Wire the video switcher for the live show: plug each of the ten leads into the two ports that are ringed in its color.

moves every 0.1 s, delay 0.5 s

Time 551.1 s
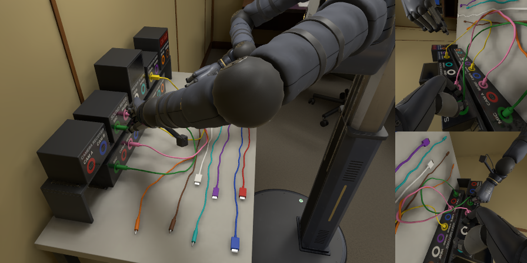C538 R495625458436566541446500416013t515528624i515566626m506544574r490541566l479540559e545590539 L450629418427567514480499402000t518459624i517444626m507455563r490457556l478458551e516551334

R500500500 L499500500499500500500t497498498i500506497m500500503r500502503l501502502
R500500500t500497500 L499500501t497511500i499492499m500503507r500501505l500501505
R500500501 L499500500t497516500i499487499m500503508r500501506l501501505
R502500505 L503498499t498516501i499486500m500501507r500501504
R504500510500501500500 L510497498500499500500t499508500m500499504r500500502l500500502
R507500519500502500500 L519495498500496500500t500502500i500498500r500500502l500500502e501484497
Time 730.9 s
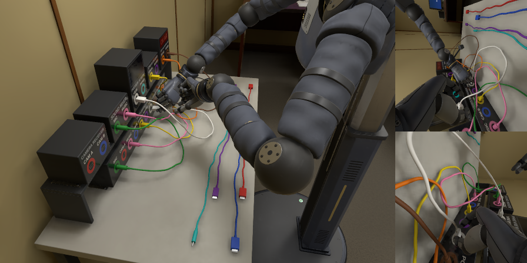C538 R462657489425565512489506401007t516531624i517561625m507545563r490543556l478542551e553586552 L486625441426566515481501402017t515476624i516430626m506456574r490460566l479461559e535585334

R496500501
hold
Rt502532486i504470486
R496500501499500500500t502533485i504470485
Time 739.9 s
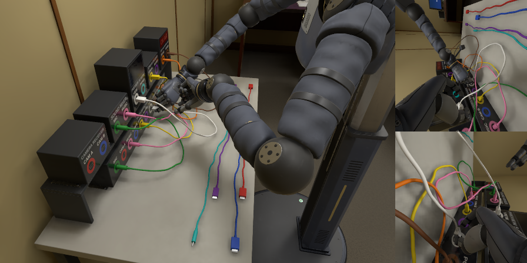C538 R462657489426566510486499401007t517532624i515561625m506546562r490543556l478542551e553586552 L486625441426566515481501402017t515476624i516430626m506456574r490460566l479461559e535585334

R496500500501500500500
R497501502501499500500
R497500502t500531487i506467484
hold
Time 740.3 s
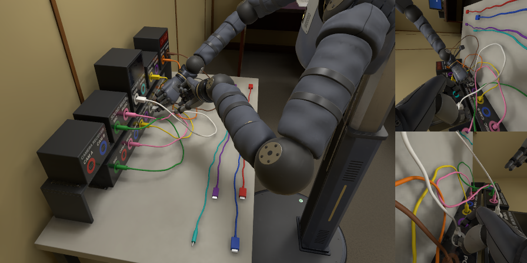C538 R461657489426566507488498401006t518532624i516562626m506546562r490543556l478542551e552584552 L486625441426566515481501402017t515476624i516430626m506456574r490460566l479461559e535585334

hold
hold
hold
Rt499530486
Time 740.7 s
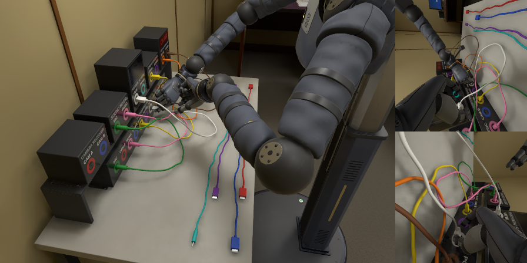C538 R461657489426567509488499401006t518533623i516562626m506546562r490543556l478542551e552584552 L486625441426566515481501402017t515476624i516430626m506456574r490460566l479461559e535585334

hold
hold
hold
hold
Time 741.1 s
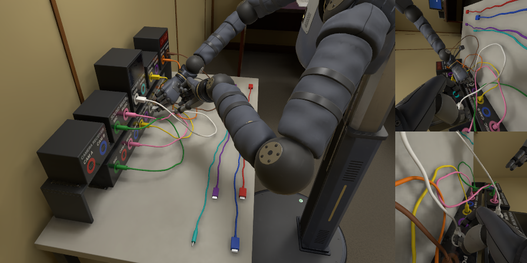C538 R461657489426567508488499401006t518533624i515562626m506546562r490543556l478542551e551584552 L486625441426566515481501402017t515476624i516430626m506456574r490460566l479461559e535585334

hold
hold
R498500500t498528488i506469485
R499500499t497525490i505471487
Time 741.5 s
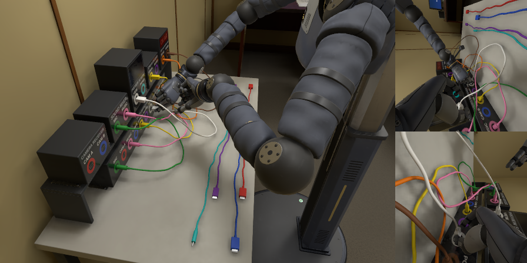C538 R461657489426567508488499401006t517533623i515562626m506546562r490543556l478542551e551584552 L486625441426566515481501402017t515476624i516430626m506456574r490460566l479461559e535585334

Rt497523491i505473488
Rt498521492i504475489
Rt499521493i503476490
Rt499520493i504477491
Ri504478491
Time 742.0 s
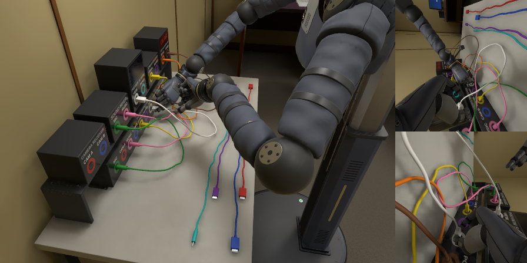C538 R462657489426567509488499401006t516533623i516562626m506546562r490543556l478542551e552584552 L486625441426566515481501402017t515476624i516430626m506456574r490460566l479461559e535585334

Ri504479492
Rt500520493
Ri503480492
Rt500516495i499485494
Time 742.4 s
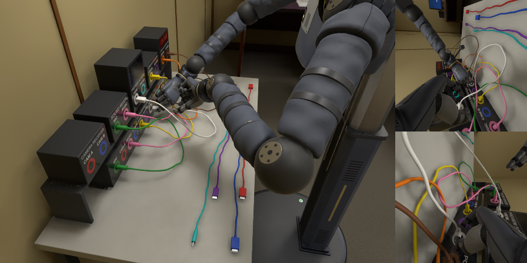C538 R462657489426567509488499401007t514531624i516561625m506545562r490543556l478542551e552584552 L486625441426566515481501402017t515476624i516430626m506456574r490460566l479461559e535585334

Rt503512497i498487496
Rt503510498i499489497
R497499499t503510498i501490497
R497499499500498500500t502509498i501492497
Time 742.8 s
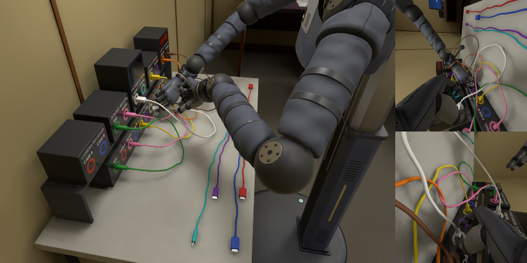C538 R462657489426567509488499401007t512531624i519561626m506545562r490543556l478542551e552584552 L486625441426566515481500402017t515476624i516430626m506456574r490460566l479461559e535585334

R498499499500496500500t501509498i501493498
R498500500500493500500t500508498i501494498m500499501
R499500500500491500500r500500501
R499499501500491500500i501494498m500499502l500499501
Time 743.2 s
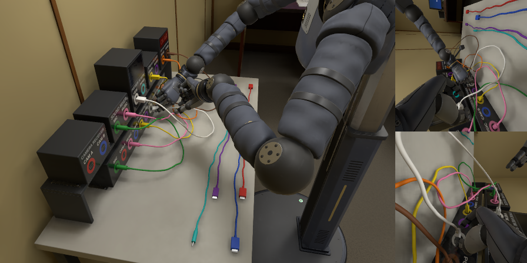C538 R462657489426567509488499401009t513530624i516561626m506545562r490543556l478542551e552584552 L486625441426566515481501402017t515476624i516430626m506456574r490460566l479461559e535585334

R500500501500491500500t500507498
R500500502500493500500r500500501
R500499501500496500500m500500501l501500501
Ri500494499
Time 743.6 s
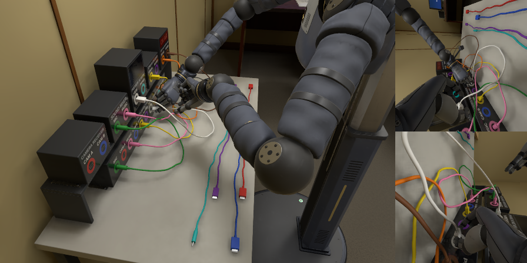C538 R461657488425567503495499400009t515530624i516561625m506545563r490543556l478542551e548580553 L486625441426566515481501402017t515476624i516430626m506456574r490460566l479461559e535585334

R500500500m500500501r500499501
hold
Rm500500501
R501501499499503500500t501512497i502487496l500500501
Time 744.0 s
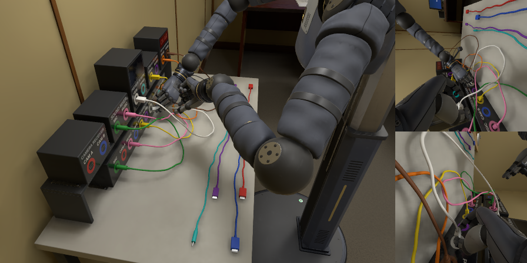C538 R462657489425566495507499400008t514530624i516562625m506544564r490543557l478541552e541571551 L486625441426566515481501402017t515476624i516430626m506456574r490460566l479461559e535585334

R504501499499507501500t502520494i504479492
R506501498498511503500t503525491i505475489m500501499r500501499l500500499
R505500497498513503500t503525491i504475489m500501498r500501498
R503501500498514503500
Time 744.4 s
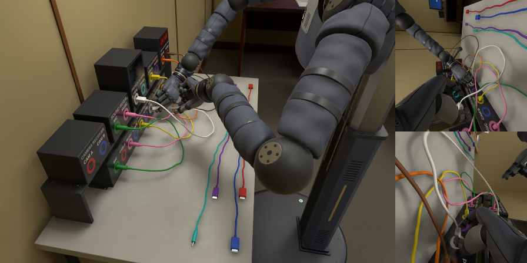C538 R462657489426566494507499400008t514530624i515562626m506544565r490542558l479541553e541570551 L486625441426566515481501402017t515476624i516430626m506456574r490460566l479461559e535585334

R501500501498513503500l500501499
R500500501499510502500t504526490m500500499r500501499
R499499501499506501500
R499500500500502501500
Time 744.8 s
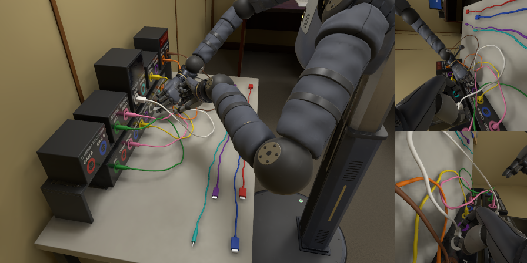C538 R463657488424565502495497400007t514531624i515561625m507545565r490542558l478541553e548579553 L486625441426566515481501402017t515476624i516430626m506456574r490460566l479461559e535585334

R500500500
hold
R500499500498501500500t506529488i502472487
R497499500494505499500t507530487i503471486
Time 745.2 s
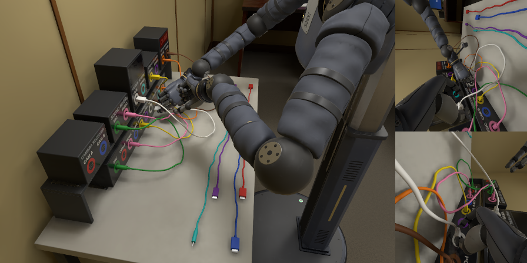C538 R464657489423563513479495402007t513531624i518561626m507545563r490543556l478542551e563596550 L486625441426566515481501402017t515476624i516430626m506456574r490460566l479461559e535585334

R496498501491507498500
R496499501493505499500
R496499501496502500500
R497500500498500501500
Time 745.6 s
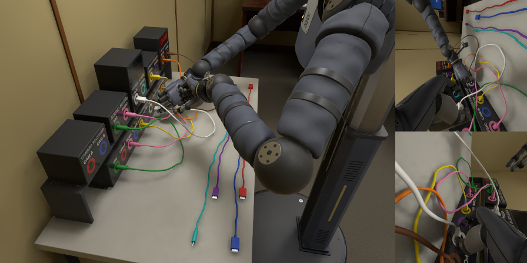C538 R464657489423563514478494403007t513532624i518561626m507545563r490543556l478542551e564598549 L486625441426566515481501402017t515476624i516430626m506456574r490460566l479461559e535585334

R497500501
R498500500
R497499500
R497500501502499499500
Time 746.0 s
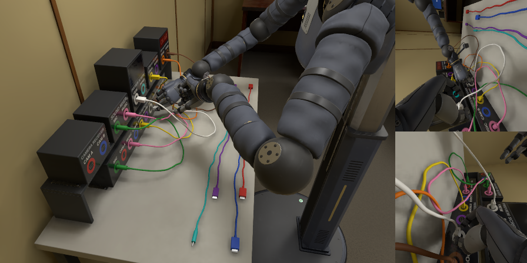C538 R462657489425565513471485405007t517531624i515561625m507545563r490543556l478542551e566600547 L486625441426566515481501402017t515476624i516430626m506456574r490460566l479461559e535585334

R498500502503498499500t500530487
R498500503502496500500
R497500504
R496500504499499500500t499530487
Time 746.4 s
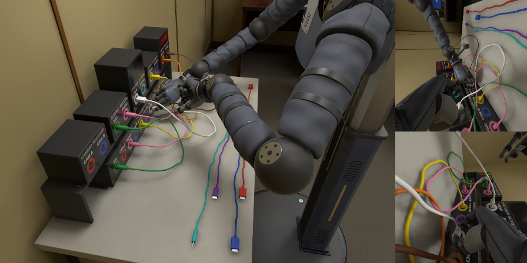C538 R461657489425565512471484406007t518532624i515561625m507545563r490543556l478542551e565600547 L486625441426566515481501402017t515476624i516430626m506456574r490460566l479461559e535585334

R496500502499501500500
R495500501500502500500
R495501500502502500500
R496500502
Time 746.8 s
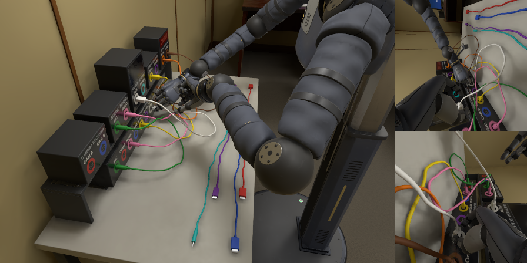C538 R461657489425565510475486404006t519532624i515561625m507545563r490543556l478542551e563597548 L486625441426566515481501402017t515476624i516430626m506456574r490460566l479461559e535585334

R496500504501499501500t498529488i506470486
hold
R496500503
R496500503500500500500t497529488
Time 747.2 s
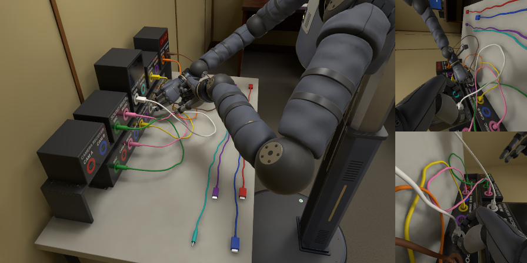C538 R461657489425565511474486405006t519532624i515561625m507545563r490543556l478542551e562597548 L486625441426566515481501402017t515476624i516430626m506456574r490460566l479461559e535585334

hold
hold
R496500502503498500500t496528488i505471486
R496500502506496499500t496526489i505472487
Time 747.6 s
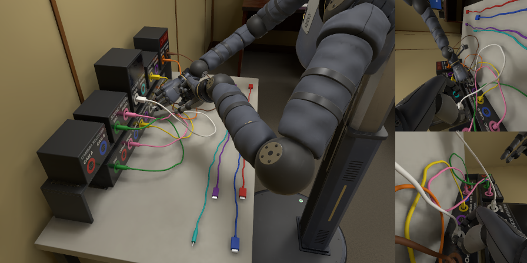C538 R461657489425565511474487404006t519532624i515561625m507545563r490543556l478542551e562597548 L486625441426566515481501402017t515476624i516430626m506456574r490460566l479461559e535585334

R496500501507495499500t496525490i505474488
R495500501507495499500t497524491i503475489
R495500502506495499500
R495499504505496500500t496523492
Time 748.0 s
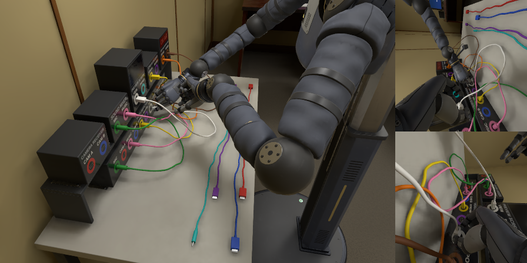C538 R461657489425565511475487404006t518532624i515561625m507545563r490543556l478542551e562597549 L486625441426566515481501402017t515476624i516430626m506456574r490460566l479461559e535585334

R494499503i504476490
R494500501500501500500
R494500500499502500500i500477491
R496501499499502501500t507520493i492481492
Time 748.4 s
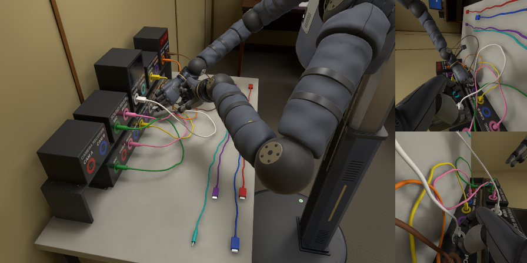C538 R461657489425566512480495402007t517532624i515561625m507545563r490543556l478542551e558592550 L486625441426566515481501402017t515476624i516430626m506456574r490460566l479461559e535585334

R497499500500500501500t514517495
R499499501501498500500t517517494i497479490
hold
R499501501t509523492i504478491
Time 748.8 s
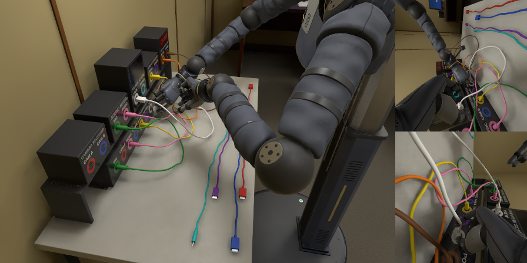C538 R460657490426566513482499402000t506536622i528556625m507545563r490543556l478542551e556589551 L486625441426566515481501402017t515476624i516430626m506456574r490460566l479461559e535585334

hold
Rt501524492i503480492
R501499500t500520494i503484494m500500499r500500499l500500499
R505498499t498511497i501492497m500501498
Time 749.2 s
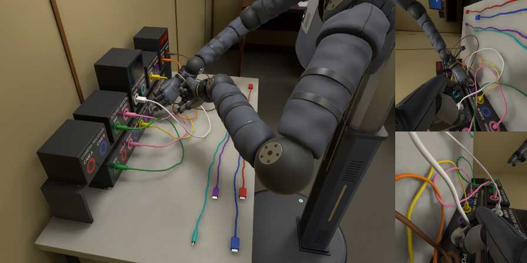C538 R460657490425565512483499402008t514530624i516560625m507545563r490543556l478542551e555590551 L486625441426566515481501402017t515476624i516430626m506456574r490460566l479461559e535585334

R510495499t499510498i501493498m500500499e513508504
R517485498e519507509
R522475497t501509498m500500501
R526469497r500500501l501500501
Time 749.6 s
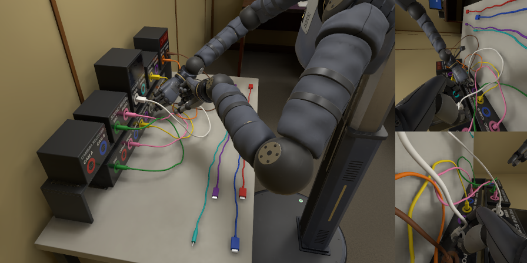C538 R460657490425565512483499401008t518530624i515560625m507545563r490543556l478542551e555589551 L486625441426566515481501402017t515476624i516430626m506456574r490460566l479461559e535585334

R528470496500501500500m500500502
R528476495501507500500t501510497i502490497m500500501
R528483494501514499500t501512496i502488496
R529488493501518499500t501513496i502487496
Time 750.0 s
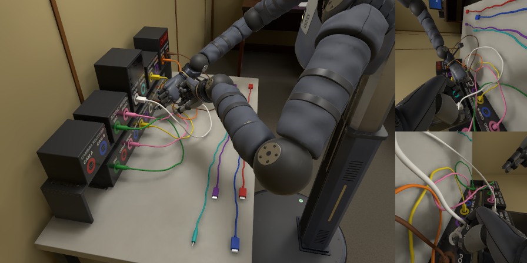C538 R465652489425565512483499401009t515530625i515562626m507545562r490543555l478542550e560591553 L486625441426566515481501402017t515476624i516430626m506456574r490460566l479461559e535585334

R530490493502519500500t501515495i502486495r499500499
R530494493502519500500t501516495i502484495
R530497493502519499500t502517495
R527501494502519499500
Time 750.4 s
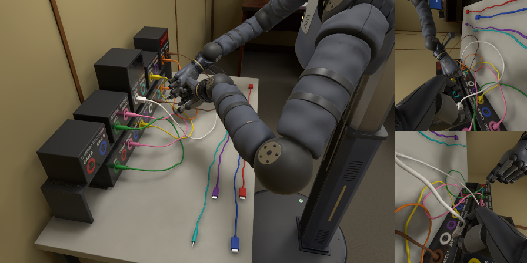C538 R477641487427566518476500403008t516530625i516562626m507545563r490543556l478542551e571593557 L486625441426566515481501402017t515476624i516430626m506456574r490460566l479461559e535585334

R524504494502519500500
R521508494502519500500t502516495i503483494
R519510494502519499500
R518513495502519499500
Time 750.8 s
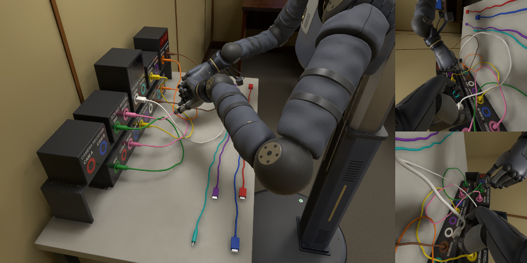C538 R490637485435566538451502413008t515531624i515562626m507545563r490543556l478542551e585606548 L486625441426566515481501402017t515476624i516430626m506456574r490460566l479461559e535585334

R517515495502519499500e511511467
R515517496502518499500
R512517496502518499500
R511520497502517499500
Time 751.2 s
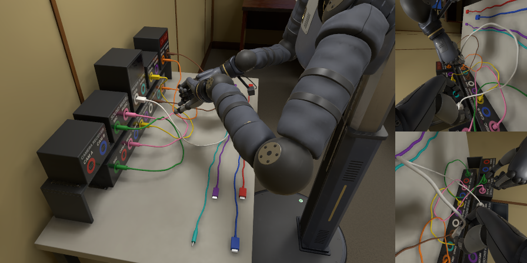C538 R501639484449565556428504430008t515531624i515562626m507545563r489543556l478542551e595616533 L486625441426566515481501402017t515476624i516430626m506456574r490460566l479461559e535585334

R510524498502515499500
R507530499501511500500
R504533500500508500500
R502527501500505500500
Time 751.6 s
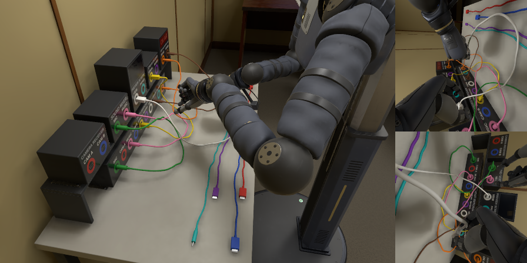C538 R508646483468564570412507453008t515531624i516562626m507545563r489543556l478542551e600621519 L486625441426566515481501402017t515476624i516430626m506456574r490460566l479461559e535585334

R500517501500503500500
R500511501
R500508501
R500507501
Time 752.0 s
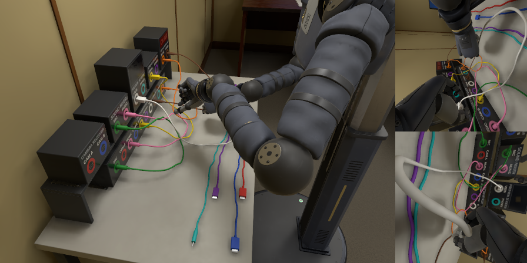C538 R513657482483563576404508472008t515531624i516562626m507545563r489543556l478542551e602622508 L486625441426566515481501402017t515476624i516430626m506456574r490460566l479461559e535585334

R499507502
R499506502
hold
hold
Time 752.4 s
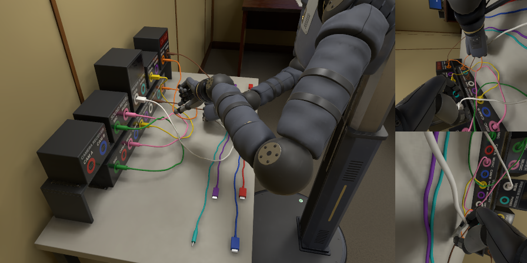C538 R513665483486563577403508476008t515531624i516562626m507545563r489543556l478542551e602623506 L486625441426566515481501402017t515476624i516430626m506456574r490460566l479461559e535585334

hold
hold
Rt501508498i502491498
Rt501500500i500499500
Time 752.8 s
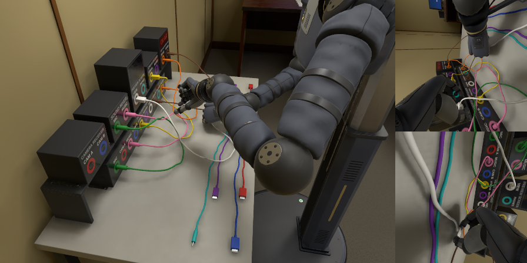C538 R513667483486563577403508476008t515531624i515561626m507545563r489543556l478542551e601623506 L486625441426566515481501402017t515476624i516430626m506456574r490460566l479461559e535585334

Rt500499500i500501500
Rt500498500i499503500
R501501497500500501500t500498500i500503500
R503501494500501503500i500503500
R504501491499501504500i500503500
R503501489498501504500
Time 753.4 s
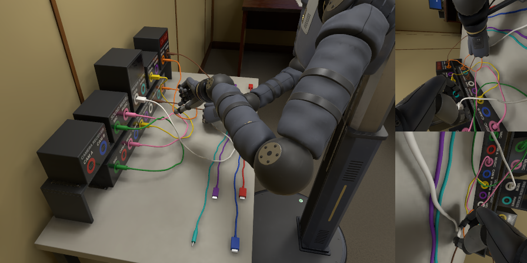C538 R513667483486563577403508476009t515530625i516562626m507545563r489543556l478542551e601623506 L486625441426566515481501402017t515476624i516430626m506456574r490460566l479461559e535585334

R503501490499501504500
R502501493499501503500
hold
R501500499
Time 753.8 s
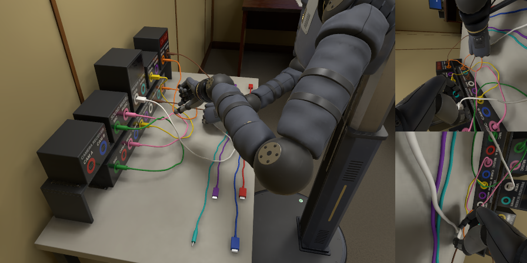C538 R513667482485562577403507476013t515527625i515564626m507545563r489543556l478542551e602623505 L486625441426566515481501402017t515476624i516430626m506456574r490460566l479461559e535585334

Rt501501500
Ri500499500
hold
hold
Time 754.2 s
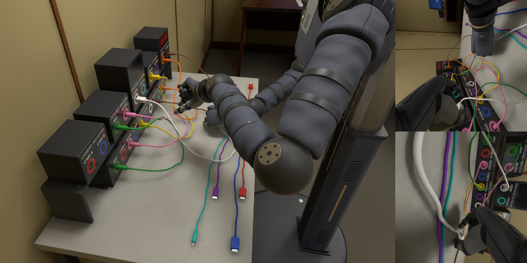C538 R514667478483563576403500478014t515527625i515567626m507545563r489543556l478542551e603623503 L486625441426566515481501402017t515476624i516430626m506456574r490460566l479461559e535585334

R500499501496499503500t501505500i501495500m500498511r501497510l501497508
R501497502492499505500t501505499i501494499
R502497503490500506500t501510497i501490497m500500505r500499505l500499504e507498515
R502497503491500507500t501512497i501489497m500500497r500500497l500500498
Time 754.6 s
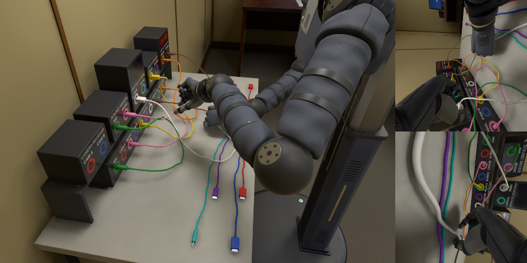C538 R514667478483563576403500478014t514527625i515567626m507545563r489543556l478542551e603623503 L486625441426566515481501402017t515476624i516430626m506456574r490460566l479461559e535585334

R503497502493499511500t501511497i501490497m500500497r500500497l501500497
R505497501495500514500t501504499i501496499m500500497r500500497l501501498
R505499501496500515500t500504499m500500497r500500497l501501498
R503500501497500516500t500502500i500498500l500500498
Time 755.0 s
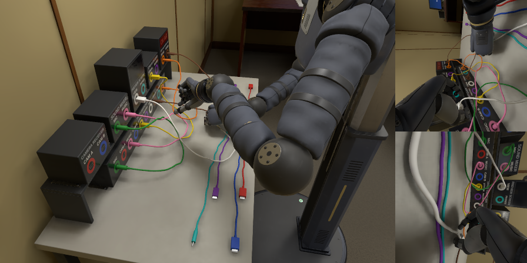C538 R514667478480566573403497477009t514529625i516564626m507543569r490541561l479540556e605623505 L486625441426566515481501402017t515476624i516430626m506456574r490460566l479461559e535585334

R502500501497500514500t500501500i500499500m500500497r500501497l500500498
R502501500497500511500i500499500m500501498r500501499l500501499
R501501500498500507500t500501500m500501500r499502500
Ri499500500r499501501l500500501
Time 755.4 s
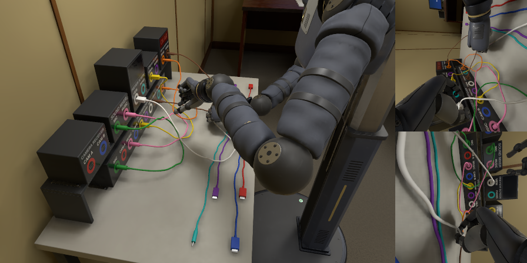C538 R516666478469570564405478478000t516538623i516555624m507543569r490540561l479540555e609621511 L486625441426566515481501402017t515476624i516430626m506456574r490460566l479461559e535585334

Rt500499500i500501500m499500502r500500502l500499502
Rm499499503r500499502
Rt500501500i500499500r500499502l501499502
Rr500500501
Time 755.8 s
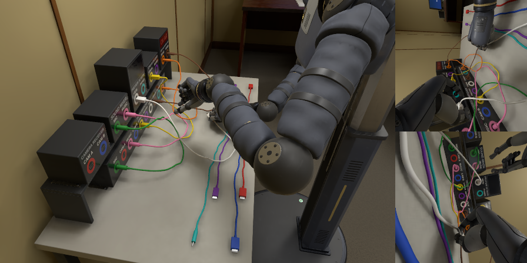C538 R516665478455566561412458480000t515537623i516556624m507544566r490541558l479540553e611621513 L486625441426566515481501402017t515476624i516430626m506456574r490460566l479461559e535585334

hold
Rl500501499
Rt500502500i500498500m500500499
Rr500500499
